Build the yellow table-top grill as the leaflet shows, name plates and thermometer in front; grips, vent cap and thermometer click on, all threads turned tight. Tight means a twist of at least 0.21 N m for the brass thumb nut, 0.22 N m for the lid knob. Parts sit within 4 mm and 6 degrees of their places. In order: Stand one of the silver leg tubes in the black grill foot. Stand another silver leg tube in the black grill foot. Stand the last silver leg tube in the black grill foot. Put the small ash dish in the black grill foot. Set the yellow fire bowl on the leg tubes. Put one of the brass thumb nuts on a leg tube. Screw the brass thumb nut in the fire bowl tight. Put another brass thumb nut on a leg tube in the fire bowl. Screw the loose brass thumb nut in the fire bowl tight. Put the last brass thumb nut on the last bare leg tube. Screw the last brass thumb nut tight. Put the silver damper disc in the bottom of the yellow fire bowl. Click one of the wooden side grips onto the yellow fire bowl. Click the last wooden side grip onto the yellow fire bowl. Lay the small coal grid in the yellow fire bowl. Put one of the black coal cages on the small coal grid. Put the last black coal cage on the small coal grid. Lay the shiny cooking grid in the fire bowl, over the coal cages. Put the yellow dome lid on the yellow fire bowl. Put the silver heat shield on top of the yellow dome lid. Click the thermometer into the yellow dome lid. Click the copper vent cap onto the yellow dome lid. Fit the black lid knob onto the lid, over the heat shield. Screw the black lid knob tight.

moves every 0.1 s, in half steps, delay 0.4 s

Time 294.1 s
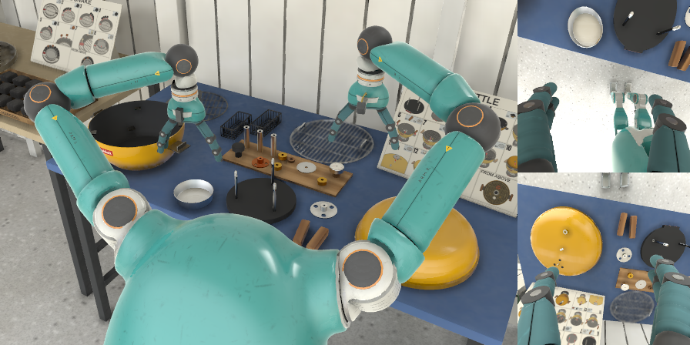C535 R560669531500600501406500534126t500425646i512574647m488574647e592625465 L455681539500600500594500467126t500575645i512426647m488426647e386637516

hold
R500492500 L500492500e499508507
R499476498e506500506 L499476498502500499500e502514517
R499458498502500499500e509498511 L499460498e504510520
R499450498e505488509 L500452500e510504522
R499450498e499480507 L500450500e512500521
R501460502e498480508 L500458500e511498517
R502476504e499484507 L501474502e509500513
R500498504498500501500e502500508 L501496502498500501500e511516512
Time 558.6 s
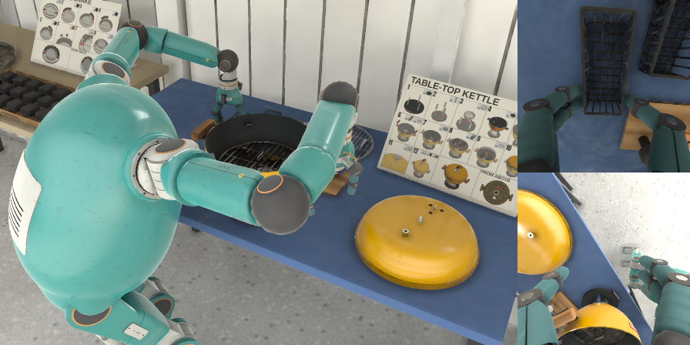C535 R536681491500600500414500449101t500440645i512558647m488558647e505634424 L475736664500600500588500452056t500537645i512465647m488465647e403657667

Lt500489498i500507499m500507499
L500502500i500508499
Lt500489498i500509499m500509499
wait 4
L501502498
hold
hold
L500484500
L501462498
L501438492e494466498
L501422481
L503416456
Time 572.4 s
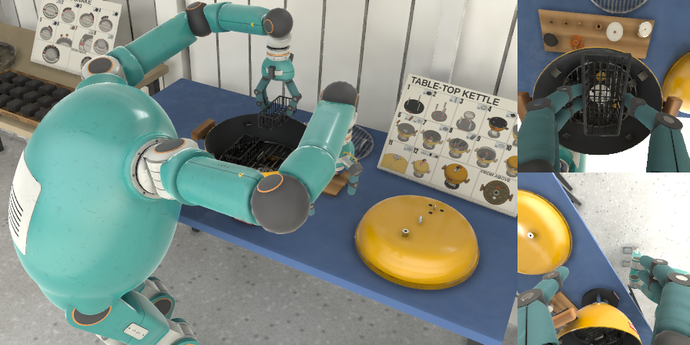C535 R536681491500600500414500449101t500440645i512558647m488558647e505633424 L512679583500600500587500451051t500534646i512466647m488466647e459634635

L501514481
L500504496
L500500500
hold
L500502500
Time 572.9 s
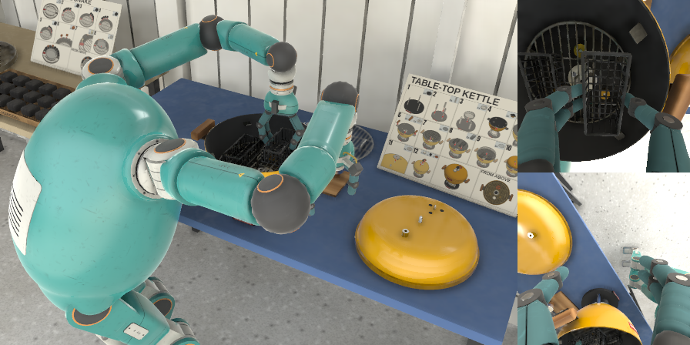C535 R536681491500600500414500449101t500440645i512558647m488558647e505633424 L513691565500600500588500452051t500534646i512466647m488466647e468640624

L499516497
L497530497502500501500
L497538497
L499538497
L499532497
L500522500
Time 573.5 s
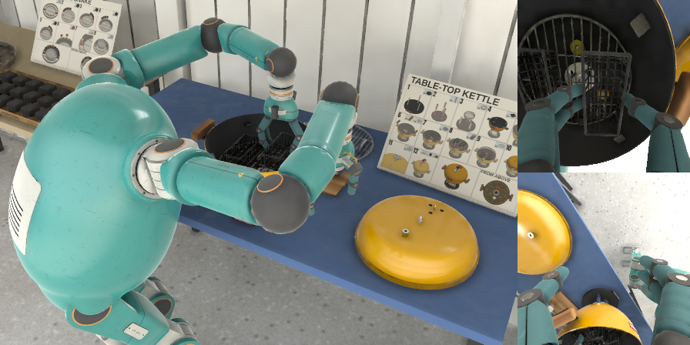C535 R536681491500600500414500449101t500440645i512558647m488558647e505633424 L513695563501600500588500452051t500534646i512466647m488466647e469641624

L500510500
hold
L500500500
hold
Lt500492499i500506499m500507499
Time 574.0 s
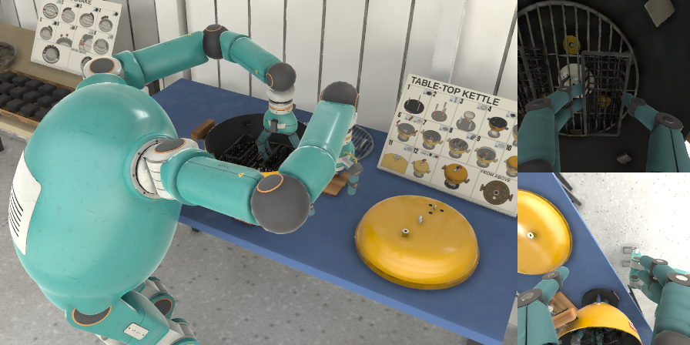C535 R536681491500600500414500449101t500440645i512558647m488558647e505633424 L512703563500600501588500452051t500534646i512466647m488466647e470646624

Lt500497500i500502500m500502500
Lt500501500i500499500m500499500
Lt500502500i500498500m500498500
Lt500503500i500497500m500497500
Lt500504500i500496500m500496500
L500496500t500506500i500494500m500494500
L500482500
L500464500
L500450500
L500444500
L500446500
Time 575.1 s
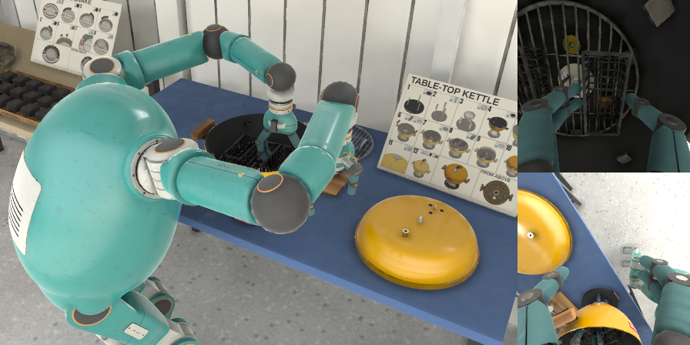C535 R536681491500600500414500449101t500440645i512558647m488558647e505633424 L512703563500600501588500452062t500540646i512461647m488461647e470646624

L500456500
L500476500
L500492500
hold
hold
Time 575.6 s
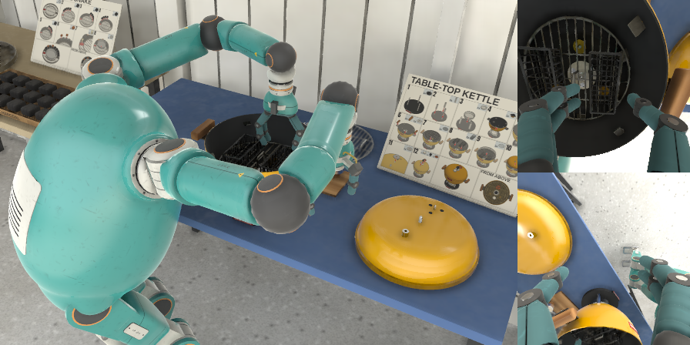C535 R536681491500600500414500449101t500440645i512558647m488558647e505633424 L512689563500600501588500452067t500543646i512458647m488458647e469639623

B500500501
B502501511
B504502527
B507503544
B509504556
B510504560
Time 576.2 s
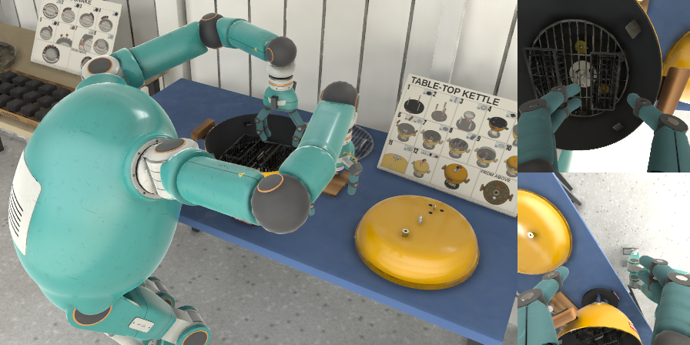C535 R536681491500600500414500448101t500440645i512558647m488558647e505633424 L512686563500600501588500452067t500543646i512458647m488458647e468637622

B509503556
B507503544
B504502528
hold
L500500497502500501500
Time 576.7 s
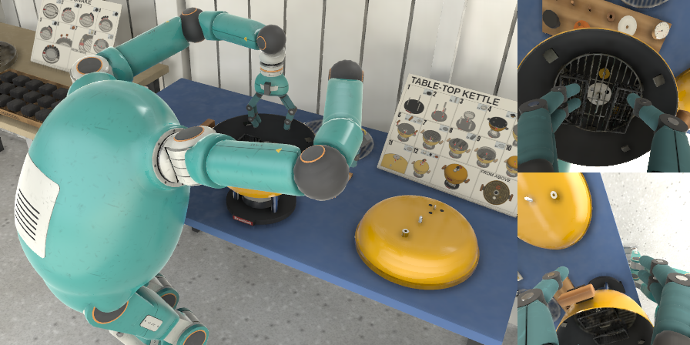C535 R543682519500600500426500433101t500440645i512558647m488558647e523633445 L506687586500600501595500469067t500543646i512458647m488458647e454637634

hold
hold
L500500503
hold
hold
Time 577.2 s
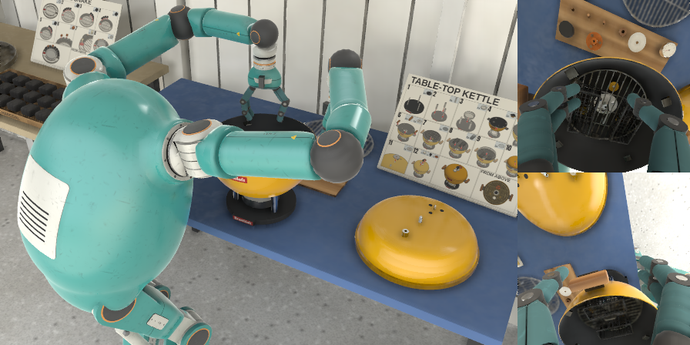C535 R544681529500600500430500428101t500440645i512558647m488558647e532633457 L503687593500600501597500476067t500543646i512458647m488458647e445637639

R507502525497488498500t500502500i500499500m500499500 L507484515503502500500t500499500i500502500m500502500
R518502554492472497500t500510500i500491500m500491500 L516472533507504497500t500490500i500510500m500510500
R529504584489458495500t500512500i500489500m500489500 L530472562512508496500t500488500i500512500m500512500
R534506602487448491500t500510500i500489500m500489500 L540482586518510495500t500488500i500512500m500512500
R537508611486444488500t500506500i500488500m500489500 L542510593520512492500t500495500i500504500m500504500
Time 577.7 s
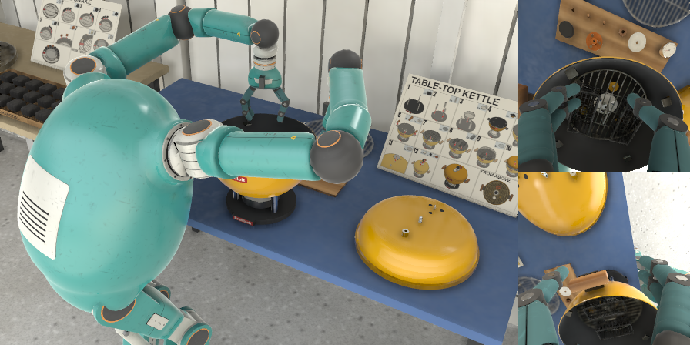C535 R544681529500600500430500428101t500440645i512558647m488558647e531633457 L503687593500600501597501476067t500543646i512458647m488458647e445637639

R536510613488442486500t500504500i500488500m500488500e530500624 L540538589520512492500t500495499i500504499m500504499
R535518610490442486500t500505500i500488500m500488500e517500615 L536560584517510493500t500496500i500504500m500504500
R535528610492444484500t500507500i500488500m500488500 L535570579517510493500t500495500i500506500m500505500
R536540606494446484500t500508500i500488500m500488500 L535574576517510493500t500499500i500501500m500501500
R535546603497446483500t500511500i500489500m500488500 L534576573516510492500t500495499i500504499m500503499
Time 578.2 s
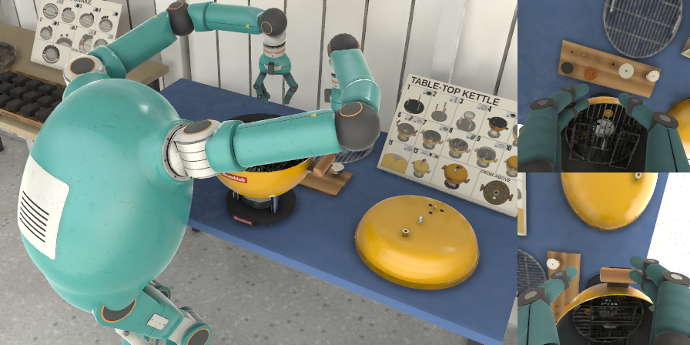C535 R553683555509599490469493405073t500453645i512543647m488544647e544634484 L512684613505599515594500467042t500530646i512471647m488471647e444635639

R534550602497446483500t500512500i500494500m500494500 L534578573516510492500t500498500i500502500m500502500
R534550602498446482500t500512500i500496500m500496500 L534578573516510492500t500496499i500503499m500503499
R536550601501446481500t500502499i500497499m500497499 L534576573514510490500t500493498i500506499m500505499
R536550601503446482500t500509497i500490497m500490497 L534576573514510490500t500501500i500500501m500501500
R535548600504446483500t500502500i500498500m500498500 L532572569514510490500i500499501m500499501
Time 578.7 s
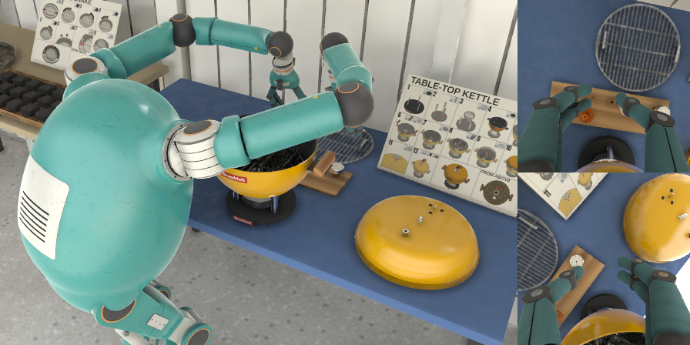C535 R563693585528596492519486403044t500465645i512526647m488526647e547637513 L522703635513595529591501459031t500524645i512476646m488475646e444644643

R536550599507446483500t500511498i500494499m500494499e486528548 L528564561513508492500
R538552600509446484500t500500501i500504501m500504501e483534545 L521550547510506492500i500499500
R537554594510450485500t500499501i500504501m500504501 L515534530506504495500
R528570571508460489500 L508516516502502497500
R520580548509472491500
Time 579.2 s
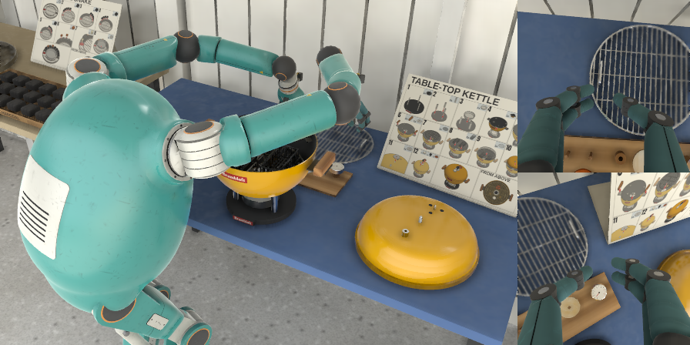C535 R573706613542590510562480424027t500475644i512519646m488519646e544646532 L531723656522589540587501450028t500523645i512478647m488478646e445657643

R511570522506486495500 L501500498
R505550506
R504526501
R501510498
hold
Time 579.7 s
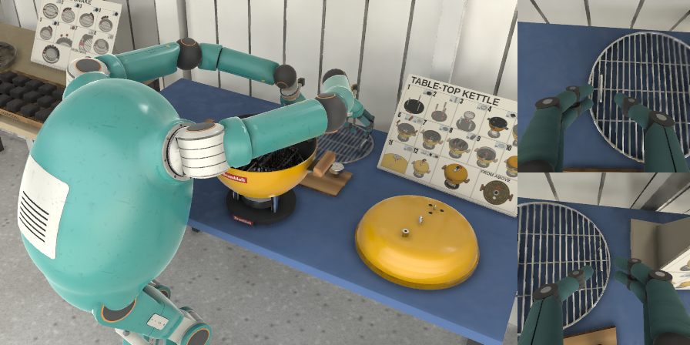C535 R580724633544585531583476449029t500476645i512522647m488523647e539659543 L534729662526587543586500448029t500524645i512477647m488477647e446662642

hold
hold
hold
R511518505t500504500i500495500m500495500 L499512509t500496500i500506500m500505500
R519534511 L497522518500498500500
R518540513t500504500i500495500m500495500 L501530520t500496500i500506500m500505500
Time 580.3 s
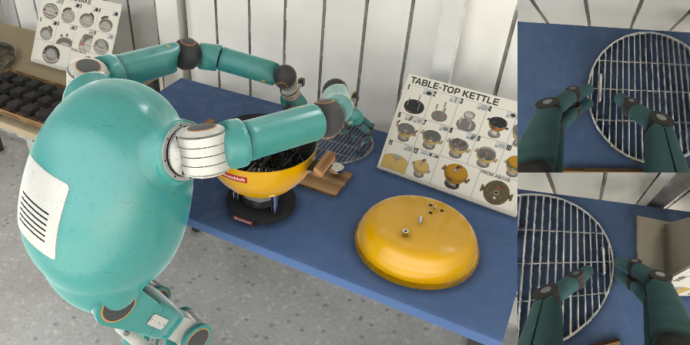C535 R580729633544584532583476450030t500476645i512523647m488523647e538663544 L534729662526587543586500448029t500524645i512477647m488477647e446662642

R516530511t500504500i500496500m500495500 L506528516t500496500i500504500m500505500
R510516507t500504500i500497500m500497500 L506526512t500499500i500502500m500501500
R503506502t500505498i500495498m500495498 L505520511t500496499i500504499m500504499
Rt500502500i500499500m500499500 L504512505t500499500i500502500m500501500
Rt500505499i500495499m500495499 Lt500496499i500504499m500504499
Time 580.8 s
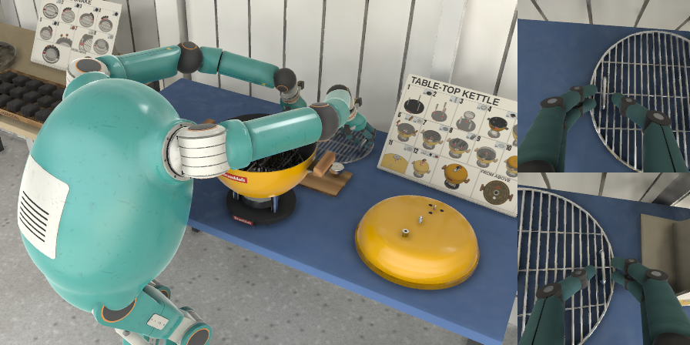C535 R583736635544584532583476450020t500480645i512518647m488518647e535667548 L534734665525587543586500449020t500520645i512483647m488482647e446665641

Rt500511496i500491497m500491497 Lt500500501i500500499m500501500
Rt500499501i500501500m500502500 Lt500500501i500498500m500499500
Ri500499501m500499501 Lt500498501i500503501m500503501
Ri500504502m500500502 Lt500495500i500503501
Lt500495500i500505500m500505500
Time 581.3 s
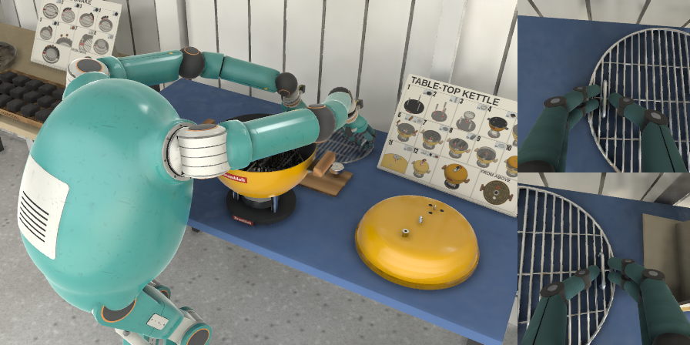C535 R584737636544584532583476450009t500487644i512512646m488512646e534669550 L535737667525587543586500449012t500516645i512487646m488486646e448668639

Rm500496500 Lt500495500i500506500m500506500
Rm500495500 Lt500495500i500506500m500506500
Ri500501500 Lt500499500m500506500
Rt500503499i500498499m500499499 Lt500495498i500503498m500503498
Rt500508497i500493498m500496498 Lt500491495i500507496m500504497
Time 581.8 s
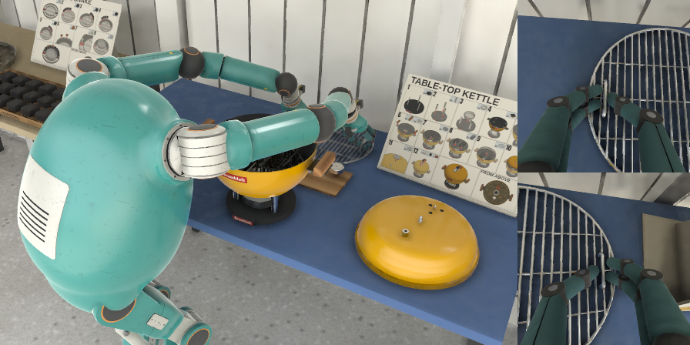C535 R584737636544584532583476449009t500485645i512513646m488510646e534669550 L535737667525587543586500449005t500512646i512490647m488490647e448668639

Rt500504500i500496500m500498500 Lt500487493i500509495m500506496
Rt500502501i500497501m500499501
Rt500496501i500498501 Lt500488495i500511495m500504498
Ri500496501
Rt500501500i500499500 Lt500489495
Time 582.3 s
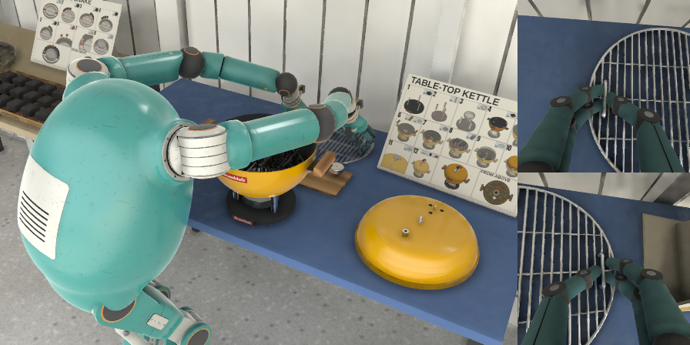C535 R584737636544584532583476450001t500489644i512510645m488504645e534669550 L535738667525587543586500449000t500509645i512493647m488497645e448668639

Rt500508498i500496498m500496498
Rt500512496i500493496m500492497 L500498500
Rt500512495i500492496m500491496
Rt500511495i500490496
Rt500511495
hold
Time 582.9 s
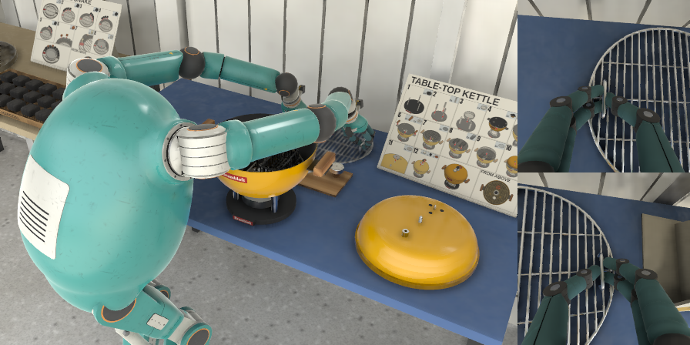C535 R585737636544584532583476449000t500488645i512507647m488503646e534669550 L535738667525587543586500449000t500508645i512493646m488499644e448668639

hold
hold
hold
R500496500 L501498498
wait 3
R498482499 L498482499
R498464499 L498464499
R500450500 L500450500
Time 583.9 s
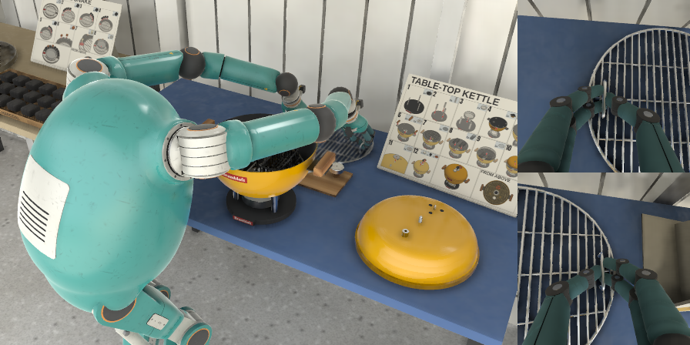C535 R585737636544584532583476449000t500490645i512507646m488500645e534669550 L535738667525587543586500449000t500508645i512493647m488499644e448668639

R498448499m500494497 L500448500
R500444500 L500444500
R500440500t500511495 L500438500
R498434499 L498434499
R498432499 L500432497
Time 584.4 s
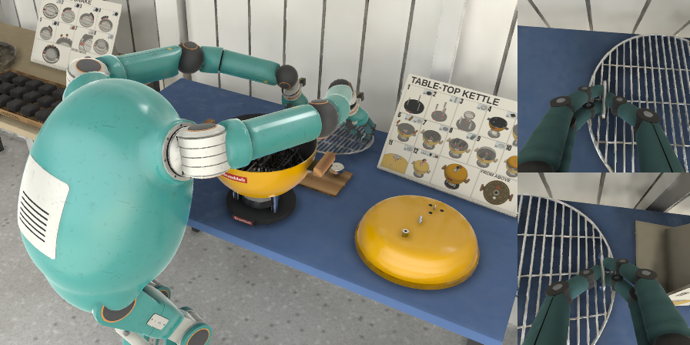C535 R584729636544584532583476449000t500491645i512507646m488499645e535666548 L535730667525587543586500449000t500508645i512493647m488499644e447664640

R500440500 L500440500
R500454500 L500454500
R500476500 L500476500
hold
hold
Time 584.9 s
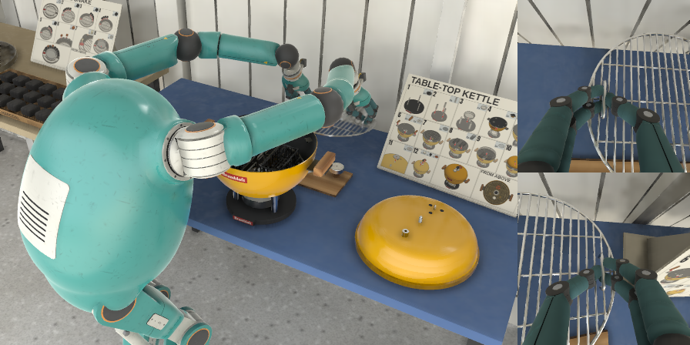C535 R584713636544584532583476449000t500491645i512507647m488499645e537657546 L535713667525587543586500449000t500508645i512493647m488499644e446655642

L498498499
R498498499
hold
L500498500 B499499500
B493495500
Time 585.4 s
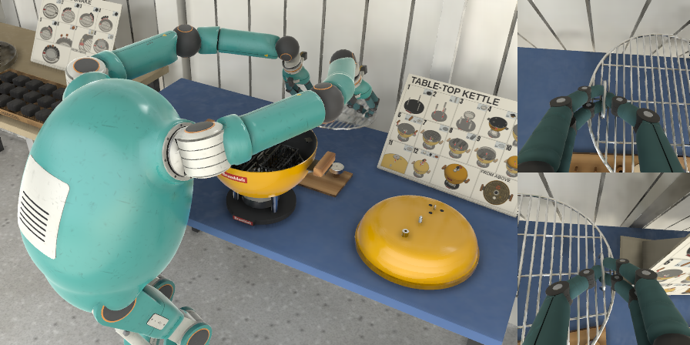C535 R585708636544584532583476449000t500491645i512507647m488499645e537654546 L535709667525587543586500449000t500508645i512493647m488499644e446652642

Li500512494 B483488500
B472480500
B464474499
B461472499
B464474500
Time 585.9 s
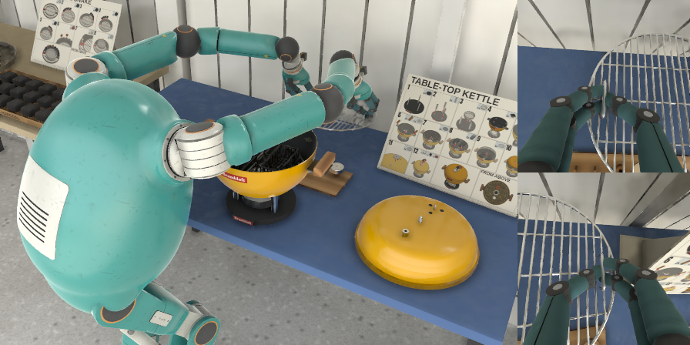C535 R584709634544584531583476449000t500491645i512507646m488499645e537654545 L535709665525587542586500449000t500508645i512493647m488499644e445652641

B471479500
B482487500
hold
hold
hold
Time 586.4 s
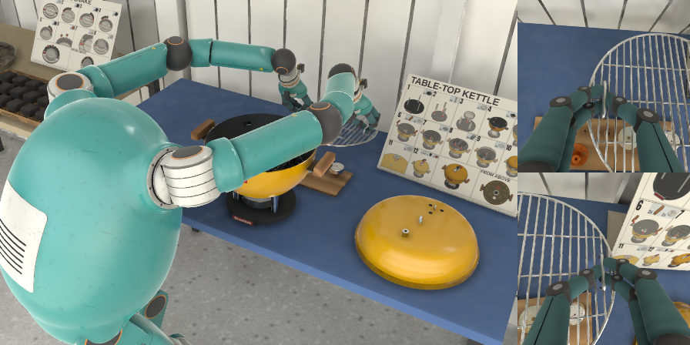C535 R580708610544584532583476449000t500491645i512507647m488499645e533654522 L531708640525587543586500449000t500508645i512493646m488499644e442652619

hold
hold
hold
hold
R500476500 L500476500
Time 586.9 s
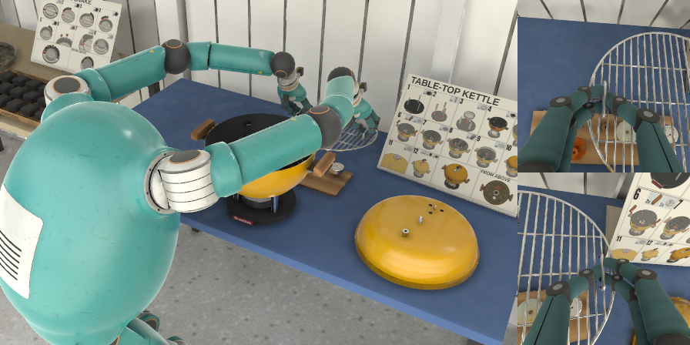C535 R580709607544584531583476449000t500491645i512507647m488499645e532654517 L530709638525587543586500449000t500508645i512493646m488499644e441652613

R498448499 L500448500
R498424499 L498426499
R497420498 L497420498
R493418493 L493416493
R486422485 L484422484t500490496
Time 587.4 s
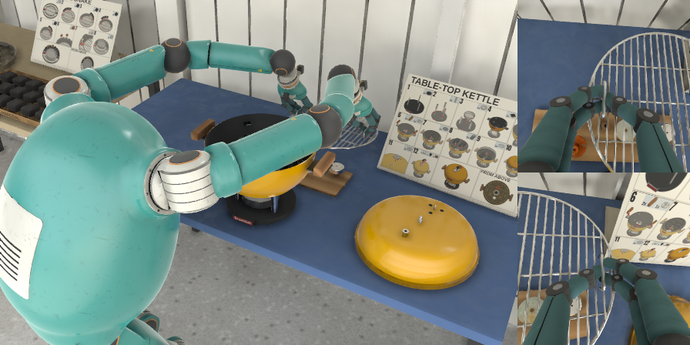C535 R580705607544584532583476449000t500491645i512507647m488499645e532653517 L530705638525587543586500449000t500508645i512493646m488499644e441651613

R467438470 L467438470
R452458454 L452458454
R444478444 L441476444
R441488442499498502500 L439486440500498500500
R441492442i500490495 L438490442
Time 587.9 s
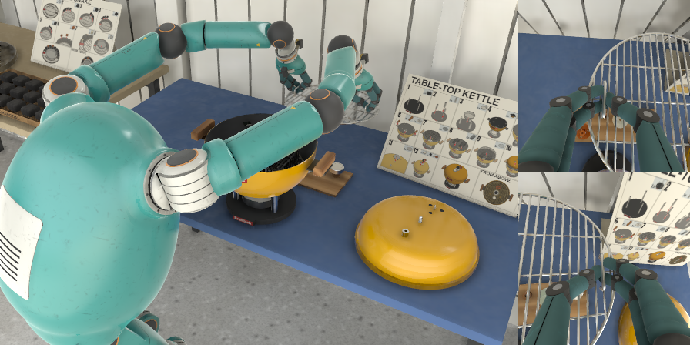C535 R577684604544584532583476449000t500491645i512507647m488499645e532642515 L528684635526587543586500449000t500508645i512493646m488499644e439640613

R441492442 L438492442
R441494442 L436492441
R441494442 L436494441
R441494442497498500500 L438494442499498502500
R441494442e502482455 L438494442
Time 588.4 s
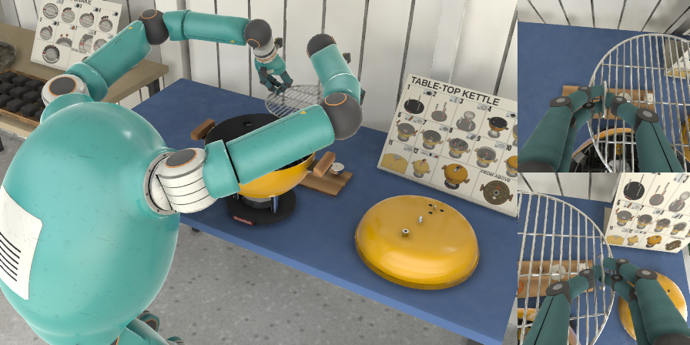C535 R561679589544584532583476450000t500491645i512507646m488499645e538636498 L512679620526586543586499450000t500508645i512493646m488499644e428633620

R441494442e501482457 L438494442e484482501
R441496442e500486461 L436494441e487478498
R441496442500500500500e499488463 L436494441e490480498
R442496440i500491496e498488464 L438496442499498502500e495480494
R444500441499498502500e497492469 L440498443
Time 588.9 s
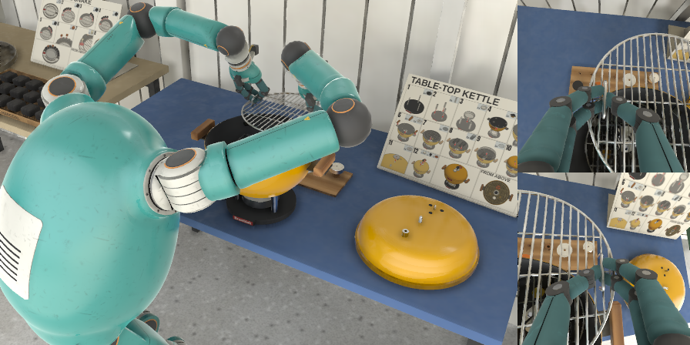C535 R545677574544584533584475451000t500491645i512506646m488499644e540632485 L495678604525586543587499450000t500508645i512493646m488499644e421630623

R447506446i500492497e498492472 L443504448
R465520463 L461520465
R484528484 L481528482
R496522495 L495522494t500489495i500511496m500504499
hold
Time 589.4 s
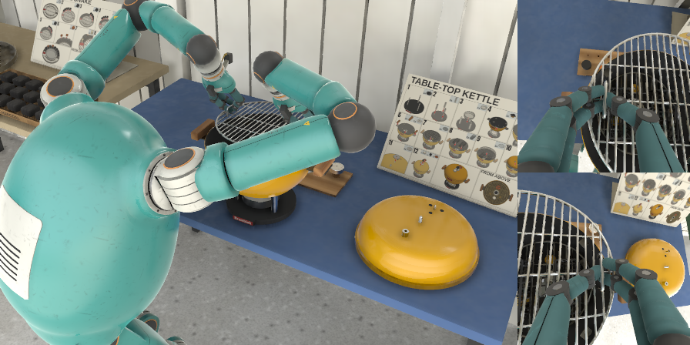C535 R528677558543584534584476452000t500491645i512506646m488498644e540629475 L478677588525586544587499451000t500508645i512494646m488499644e419624622

hold
hold
R503518500500498500500 L498516496499498502500
R504534501500496500500 L499532492499496502500
R506540499 L500538493
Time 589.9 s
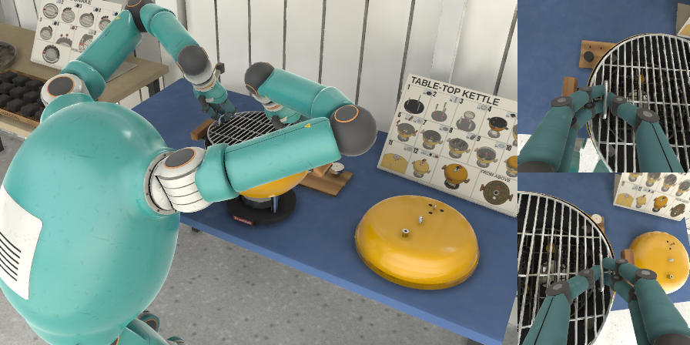C535 R525681555543584533584476452000t500491645i512505646m488498644e540629473 L474682584525587544587500451000t500508645i512494646m488500644e420625621

R503536500 L500536497
R502530501t500512495i500493497 L498530499500500500500
R502522501 L500522500
R503512500
L500504500
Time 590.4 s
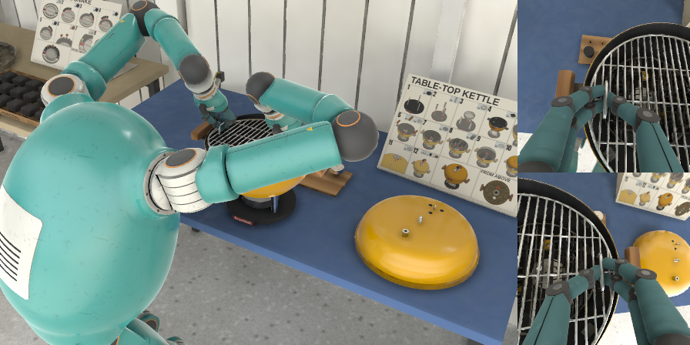C535 R525688554543584534585476453000t500491645i512505646m488498644e541632473 L474688583523587544588500453000t500508646i512494646m488500644e423628621

Ri500493497 Lt500488494m500504498
hold
R500504500t500508496i500495498m500496498 L500502500500500500500t500491496i500508497m500503499
R500502500t500503499i500498500m500499500 Lt500497499i500503499m500501500
Rt500499500i500501500m500501500 L500500500t500501500i500499500m500499500
Rt500498500i500502500m500502500 Lt500502500i500498500m500497500
Rt500497500i500503500m500504500 Lt500503500i500497500m500496501
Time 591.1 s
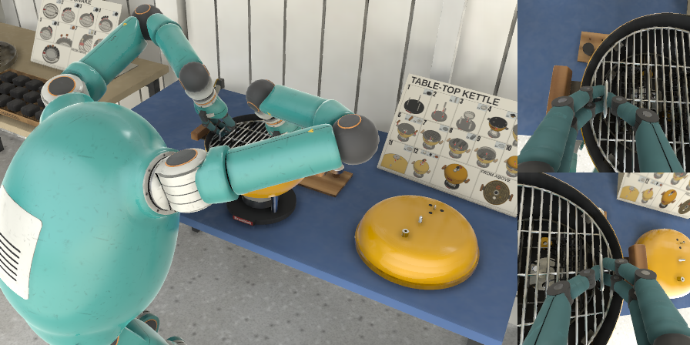C535 R525691555543584534585476453000t500491645i512505646m488499644e542634473 L474692583523587544589500454000t500508645i512495646m488500644e424631621

Rt500496500i500504500m500505501 Lt500504500i500496500m500495501
R502498501t500493500i500508500m500516502 L502496501t500508500i500491500m500486502
R502484501t500495500i500507500m500519502 L502484501t500506500m500483503
R500470500t500496500i500506500m500513501 L500468500m500487502
R498460499m500505501 L500458500m500495501
R500454500m500500501 L500456500
R502458501e492476494 L500458500m500501500e484462491
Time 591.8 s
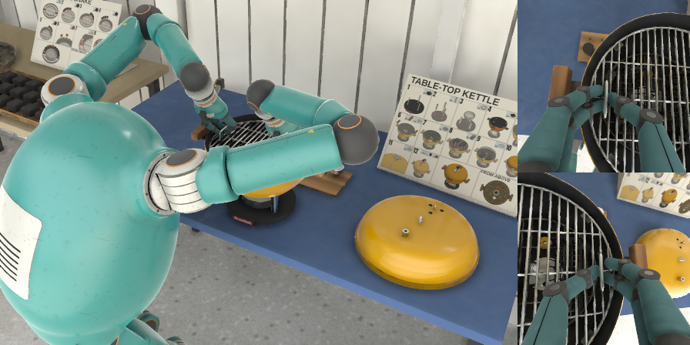C535 R525691554543584534585476453005t500486645i512511646m488505645e542635473 L474691583523587544588500453005t500514646i512489646m488494645e424630621

R500464500m500499500 L500464500e482454487
R498478499t500500501 L500478500e487468491
L500492500
hold
hold
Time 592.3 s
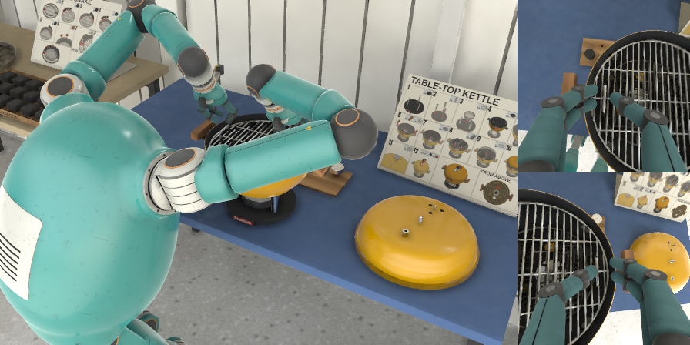C535 R525681555543584534585476453017t500482645i512516646m488517647e540630472 L474681583523587544588500453017t500518646i512484647m488483646e421624620

hold
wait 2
R500502503
L499502502
hold
hold
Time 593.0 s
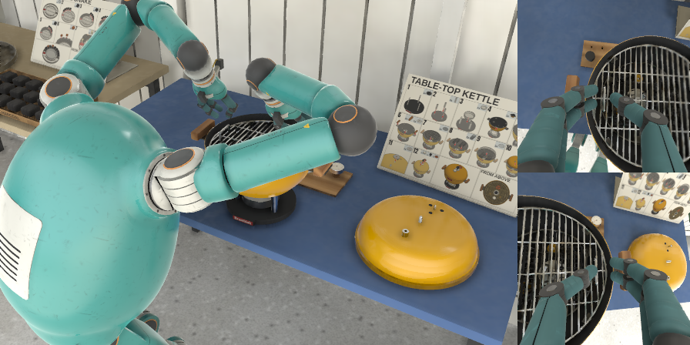C535 R525678554543584534585476453017t500482646i512516646m488517647e539628471 L474678583523587544589500453017t500518646i512484647m488483646e420620619

hold
B502499497
B506494489
L503500499 B511487476
B516481464
B521475454
